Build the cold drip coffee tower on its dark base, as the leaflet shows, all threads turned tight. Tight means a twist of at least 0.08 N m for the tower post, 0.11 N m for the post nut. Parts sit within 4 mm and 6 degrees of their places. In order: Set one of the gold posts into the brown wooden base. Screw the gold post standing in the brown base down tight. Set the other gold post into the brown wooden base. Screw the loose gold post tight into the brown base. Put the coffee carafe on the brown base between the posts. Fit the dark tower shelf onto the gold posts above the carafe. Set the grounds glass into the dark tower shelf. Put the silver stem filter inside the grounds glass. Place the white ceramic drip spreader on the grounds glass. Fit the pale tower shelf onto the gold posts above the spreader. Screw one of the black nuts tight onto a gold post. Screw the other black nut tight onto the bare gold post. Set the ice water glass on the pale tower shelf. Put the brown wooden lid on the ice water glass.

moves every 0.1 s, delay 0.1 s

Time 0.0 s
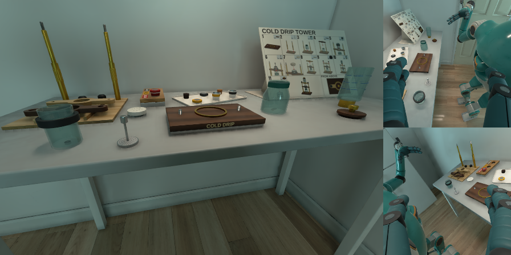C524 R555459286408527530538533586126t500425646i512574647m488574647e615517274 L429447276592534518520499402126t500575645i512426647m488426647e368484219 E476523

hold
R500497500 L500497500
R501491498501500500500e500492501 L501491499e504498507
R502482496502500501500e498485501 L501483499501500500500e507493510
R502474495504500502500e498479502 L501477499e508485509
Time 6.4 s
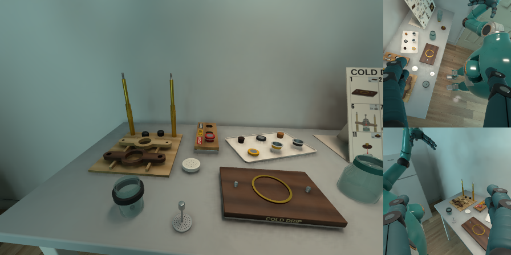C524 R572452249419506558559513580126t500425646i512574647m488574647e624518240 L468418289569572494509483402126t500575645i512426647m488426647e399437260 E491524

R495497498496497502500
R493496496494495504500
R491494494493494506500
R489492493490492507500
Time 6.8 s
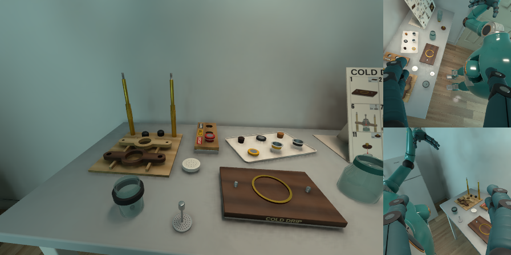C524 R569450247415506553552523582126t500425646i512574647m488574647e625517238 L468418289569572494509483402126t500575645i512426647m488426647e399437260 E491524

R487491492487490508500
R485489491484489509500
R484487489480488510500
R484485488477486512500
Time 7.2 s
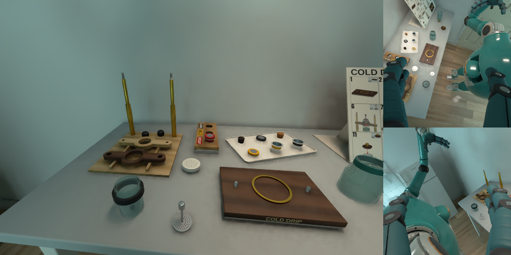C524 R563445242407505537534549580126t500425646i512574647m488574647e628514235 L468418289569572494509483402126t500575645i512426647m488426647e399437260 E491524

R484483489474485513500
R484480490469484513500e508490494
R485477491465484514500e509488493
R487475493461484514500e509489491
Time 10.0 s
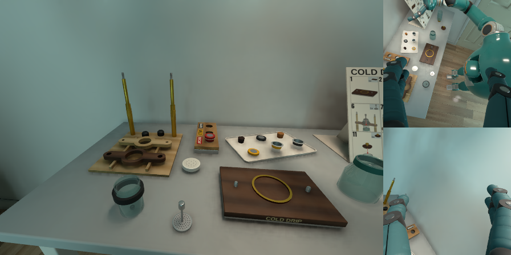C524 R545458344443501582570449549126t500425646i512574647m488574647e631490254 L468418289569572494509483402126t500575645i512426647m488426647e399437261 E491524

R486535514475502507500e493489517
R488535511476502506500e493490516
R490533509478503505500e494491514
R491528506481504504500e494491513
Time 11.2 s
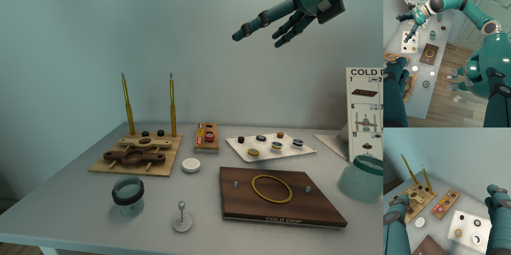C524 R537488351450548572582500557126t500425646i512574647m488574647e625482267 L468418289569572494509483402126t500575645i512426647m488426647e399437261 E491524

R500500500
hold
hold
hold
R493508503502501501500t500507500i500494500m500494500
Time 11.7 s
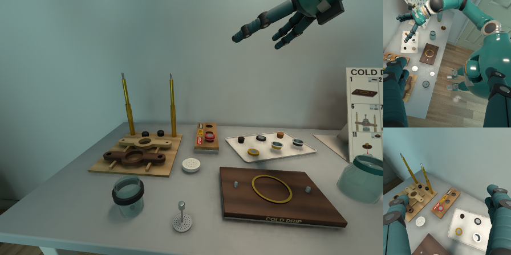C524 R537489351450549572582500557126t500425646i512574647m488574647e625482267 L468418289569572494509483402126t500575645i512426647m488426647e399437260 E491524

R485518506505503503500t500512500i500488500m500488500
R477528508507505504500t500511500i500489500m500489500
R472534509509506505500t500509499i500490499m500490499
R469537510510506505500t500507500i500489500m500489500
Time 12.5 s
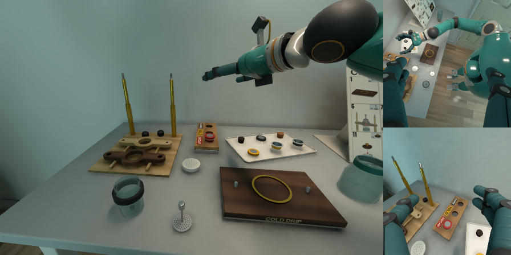C524 R516513359455528585588500547086t500445646i512548647m488548647e601518269 L468418289569572494509483402126t500575645i512426647m488426647e399437261 E491524

R470539512t500508500i500488500m500488500
R470538512t500509500i500488500m500488500
R470538512t500509500i500495500m500495500
R471536512t500509500i500495500m500495500e465515500
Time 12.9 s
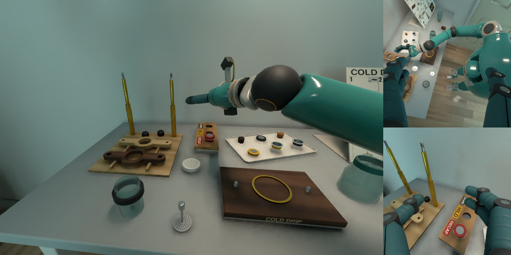C524 R504528363456527586589500546066t500453646i512536647m488536647e590526269 L468418289569572494509483402126t500575645i512426647m488426647e399437260 E491524

R474533511t500510500i500496500m500496500e467511500
R479526508t500502499i500497499m500497499e473508499
R485518506t500513497i500488497m500488497e480505499
R493509503t500505500i500499500m500499500e490503500
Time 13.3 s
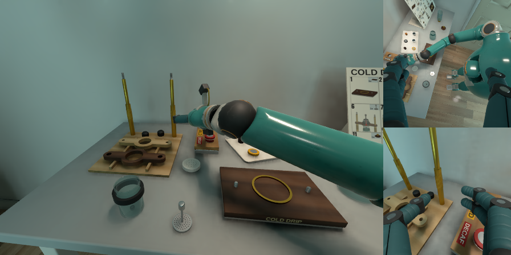C524 R491543368456526586589500546050t500463645i512530646m488530646e573532269 L468418289569572494509483402126t500575645i512426647m488426647e399437260 E491524

Rt500511498i500493499m500493499e498501500
R501500500t500499501i500505501m500505501
Ri500504501m500504501
R499500501
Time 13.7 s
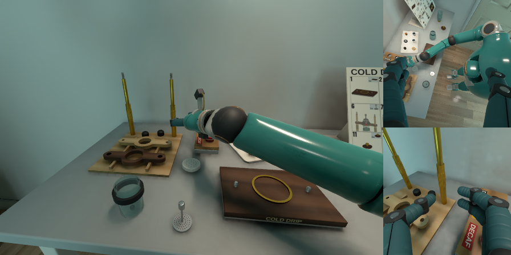C524 R490544369456526586589500546039t500471645i512527646m488527646e573532269 L468418289569572494509483402126t500575645i512426647m488426647e399437260 E491524

R492497505500501501500
R485495510
R483498514
R485501518
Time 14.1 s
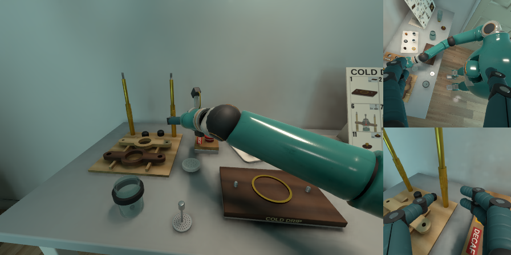C524 R486543372456526586589501545044t500469645i512530647m488530647e566531271 L468418289569572494509483402126t500575645i512426647m488426647e399437260 E491524

R488504520e480489512
R490506521e480488512
R491506519e480489510
R491506516e481490508
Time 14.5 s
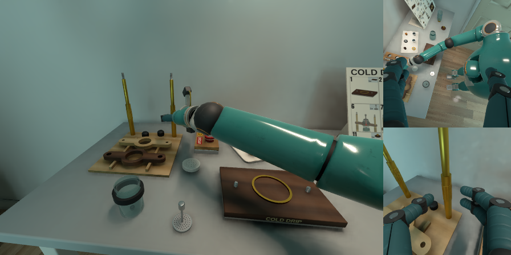C524 R481545381456526586589500545044t500469645i512530647m488530647e557526276 L468418289569572494509483402126t500575645i512426647m488426647e399437260 E491524

R495503510e488493505
Re496498502
hold
hold
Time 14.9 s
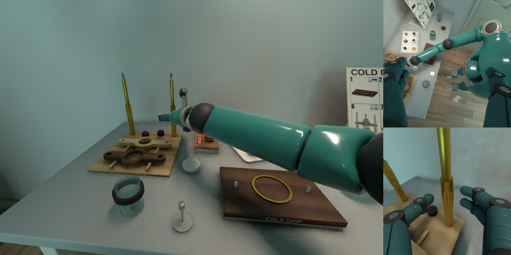C524 R479546384456526586589500545044t500469645i512530647m488530647e554524277 L468418289569572494509483402126t500575645i512426647m488426647e399437261 E491524

hold
R501500500t500504500i500496500m500496500
Rt500505500i500495500m500495500
Ri500495500m500495500
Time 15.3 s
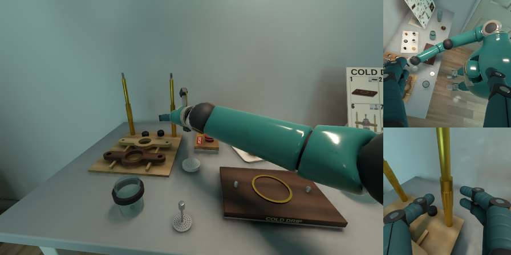C524 R479546384456526586589500545038t500472645i512527647m488527647e554524277 L468418289569572494509483402126t500575645i512426647m488426647e399437261 E491524

Rt500505500i500495500m500495500
Rt500505500i500495500m500495500
Rt500505500i500495500m500495500
Rt500505500i500495500m500495500
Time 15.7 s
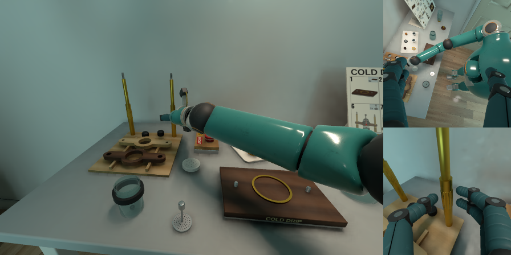C524 R479546384456526586589500545027t500478645i512521647m488521647e554524277 L468418289569572494509483402126t500575645i512426647m488426647e399437261 E491524

Rt500504500i500495500m500495500
Rt500504500i500495500m500495500
Rt500504500i500495500m500495500
Rt500504500i500495500m500495500
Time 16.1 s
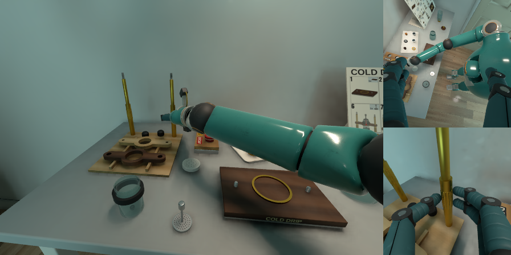C524 R479546384456526586589500545017t500483645i512516647m488516647e554524277 L468418289569572494509483402126t500575645i512426647m488426647e399437261 E491524

Rt500499500i500495500m500499500
Rt500503499i500497499m500497499
Rt500510496i500493497m500492497
Rt500517493i500490495m500488495
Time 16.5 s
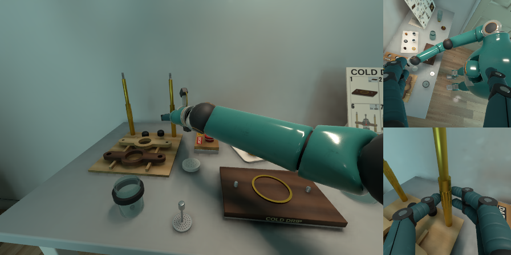C524 R479546384456526586589500545015t500482646i512513647m488515647e554524277 L468418289569572494509483402126t500575645i512426647m488426647e399437260 E491524

Rt500518493i500488495m500487495
Rt500517493m500487495
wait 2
R500488500
R500476499500501500500
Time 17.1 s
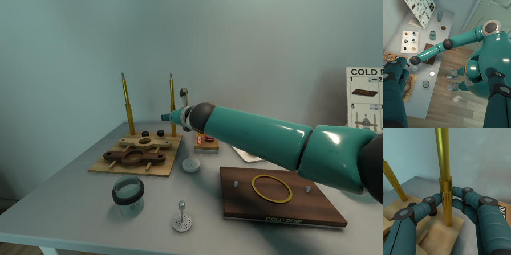C524 R479546384456526586589500545012t500485645i512513646m488514647e555524278 L468418289569572494509483402126t500575645i512426647m488426647e399437261 E491524

R501467495499502500500e513491508
R502464489496504499500
R503457482492507497500
R504454475490509496500
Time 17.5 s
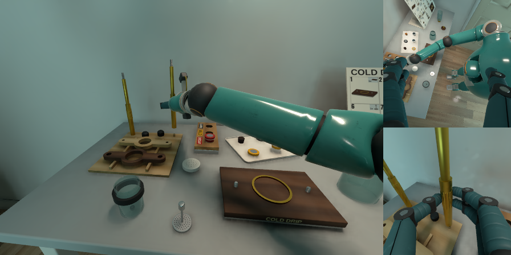C524 R480531381461530587591501541012t500485645i512513646m488514647e560521281 L468418289569572494509483402126t500575645i512426647m488426647e399437260 E491524

R506452472490508496500e502486511
R510453471491506497500e504484512
R516455471493502498500e511487509
R522459470495497498500e522490506
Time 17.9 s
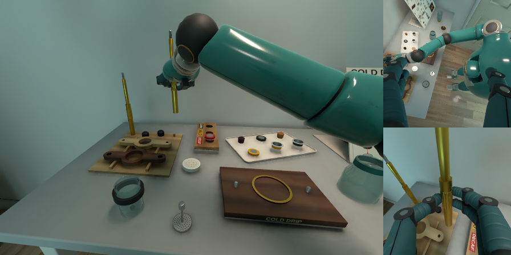C524 R484511368471544585595501531012t500485645i512513646m488514647e563515285 L468418289569572494509483402126t500575645i512426647m488426647e399437260 E491524

R529466470498490499500e536495500
R534471471500485501500e548498493
R536477472502483502500e554499488
R535481473503482502500
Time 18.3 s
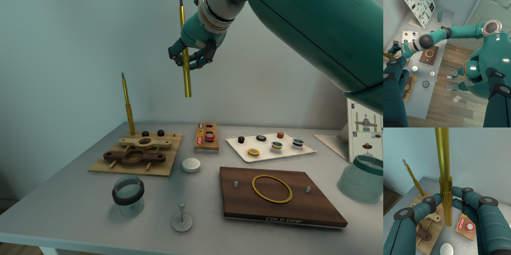C524 R497498354458546578589501546012t500485645i512513646m488514647e582513283 L468418289569572494509483402126t500575645i512426647m488426647e399437260 E491524

R533489473503481502500
R530494474503481503500
R527503475503481503500
R525511475503481503500
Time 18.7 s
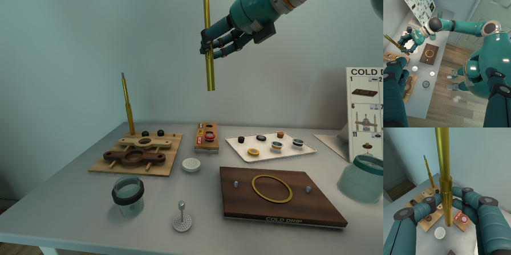C524 R510494342437541566572501569012t500485645i512513646m488514647e603514272 L468418289569572494509483402126t500575645i512426647m488426647e399437260 E491524

R521520476502481504500
R518527476502481504500
R516536477501481503500
R514543477501481503500
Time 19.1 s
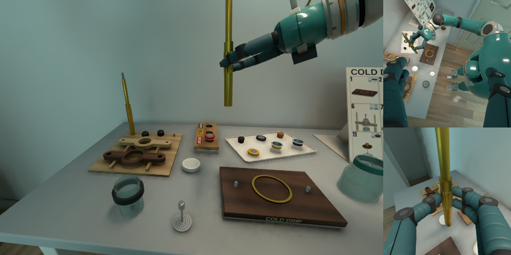C524 R519504331419536546550501587012t500485645i512513646m488514647e617516256 L468418289569572494509483402126t500575645i512426647m488426647e399437260 E491524

R512547477502481504500
R510548477502481504500
R508546479501482503500
R507543482501485503500
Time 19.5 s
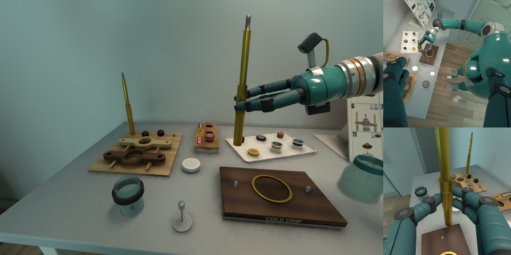C524 R524524321408531523524501597012t500485645i512513646m488514647e616525245 L468418289569572494509483402126t500575645i512426647m488426647e399437261 E491524

R505536488501491502500
R502526494501496501500
R500514498
R500505499500499499500
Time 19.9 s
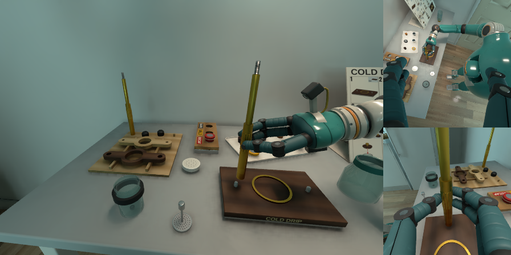C524 R526538317405528512513501599012t500485645i512513646m488514647e612530241 L468418289569572494509483402126t500575645i512426647m488426647e399437260 E491524

R500500500
hold
hold
R497501500501500500500
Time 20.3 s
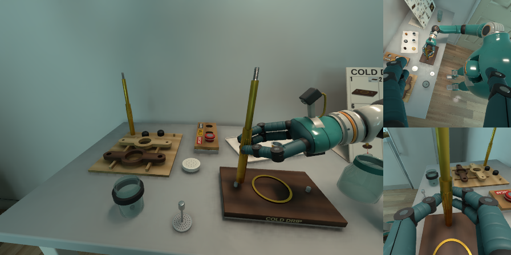C524 R526539317405528512512501599012t500485645i512513646m488514647e613530242 L468418289569572494509483402126t500575645i512426647m488426647e399437260 E491524

R494502500502500499500
R495504500
R498506500
R500507500
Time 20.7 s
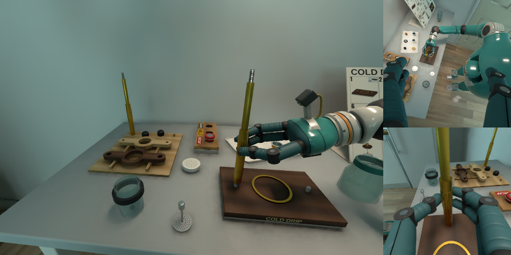C524 R524540317405529512512499599012t500485645i512513646m488514647e612530242 L468418289569572494509483402126t500575645i512426647m488426647e399437260 E491524

R500506500
hold
hold
hold
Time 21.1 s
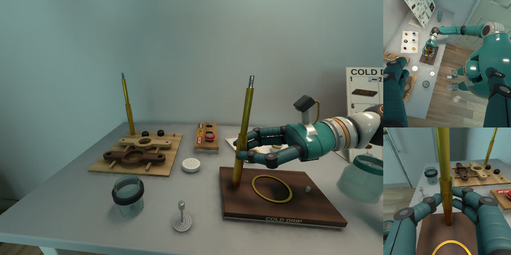C524 R524542317405529512512499599012t500485645i512513646m488514647e611531241 L468418289569572494509483402126t500575645i512426647m488426647e399437261 E491524

R500502500t500512495i500490496m500490496
Rt500504499i500497499m500496499
Rt500499500i500501500m500501500
Rt500498500i500502500m500502500
Rt500497500i500503500m500503500
Rt500496500i500504500m500504500
Rt500494500i500506500m500506500
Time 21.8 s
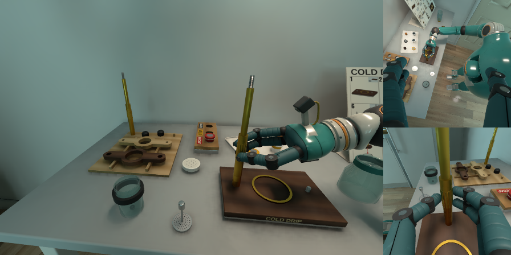C524 R524542317405529512512499599018t500481645i512516647m488517647e611531241 L468418289569572494509483402126t500575645i512426647m488426647e399437261 E491524

Rt500496500
hold
Rm500501500
hold
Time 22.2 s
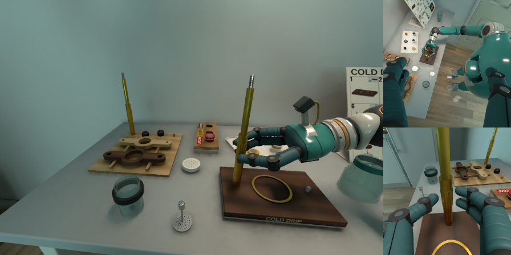C524 R524542317405529512512499599028t500477645i512522647m488522647e611531241 L468418289569572494509483402126t500575645i512426647m488426647e399437261 E491524

hold
R500492500500500496500t500499500i500501500m500501500
R500483501499500491500
R499473501498500487500i500501500 L500500500
R498468500497500484500
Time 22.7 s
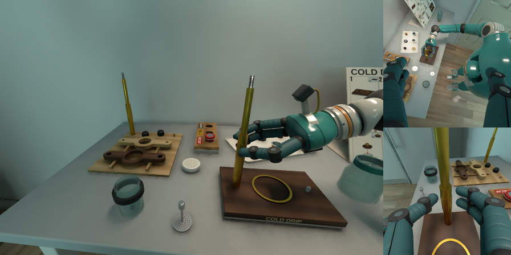C524 R524536317409540512512499599030t500476645i512522647m488523647e616524246 L468418289569572494509483402126t500575645i512426647m488426647e399437261 E491524

R498465500498500482500
R498466500498500481500
R498468500497500481500
R498472500497500482500
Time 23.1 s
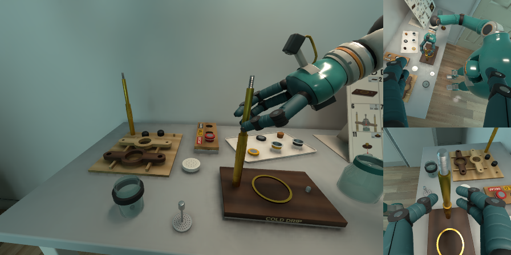C524 R523522317424564510512498599030t500476645i512523647m488523647e620507261 L468418289569572494509483402126t500575645i512426647m488426647e399437261 E491524

R498479500497500482500
R498486499497501481500
R498491499497501481500
R498494500498500482500
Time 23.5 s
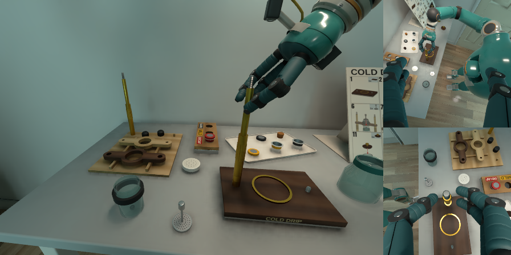C524 R523516316445583508512499599030t500476645i512523647m488523647e614494274 L468418289569572494509483402126t500575645i512426647m488426647e399437261 E491524

R497495500497500482500
R497495499497500481500
R497495499497500481500
R497496499498500482500
